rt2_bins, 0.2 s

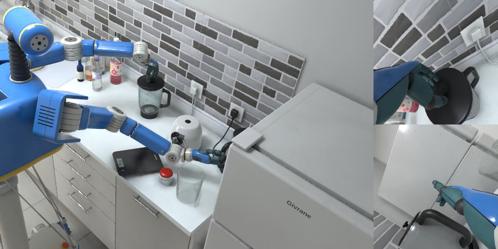R 649 -578 179, 90 -36 26, -37 -93 -1, 0, tips 64 96 80, 23 81 105, 5 84 111. L 755 -6 237, -1 0 -100, -97 -26 1, 43, tips 16 -17 124, 21 -76 125, 4 -75 125. Base. Camera -523 -1219 1292, 64 47 -60, 66 -74 12

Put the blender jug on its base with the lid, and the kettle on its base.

0 128 128 128 128 128 128 255 128 128 128 128 128 128 128 128 128 128 128 130 128 128 128 181 128 128 128 128 128 128 128 128 128 128 128 128
